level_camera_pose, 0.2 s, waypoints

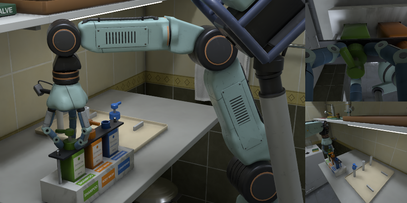R -197 425 953, -1 100 1, 87 0 49, 30, tips 0 -24 146, 19 11 146, -21 11 145. Base. Camera 1428, 0 32 95, 100 0 0
R451606488499600501587500549030t500500500i500500500m500500500 B500500500

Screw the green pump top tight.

R451607488500600501587500549035t500498500i502502500m498501500
